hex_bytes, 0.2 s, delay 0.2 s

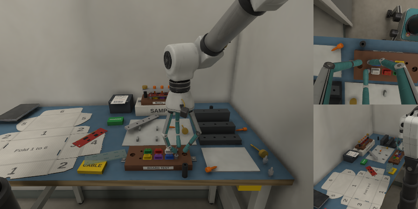R 62 373 476, 1 100 -1, -88 2 47, 22, tips 0 -18 200, 15 9 200, -15 9 200. Base. Camera 435, -2 41 91, 100 4 0

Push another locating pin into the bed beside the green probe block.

77761480C888826637DF1800800800800800800800800800800800800
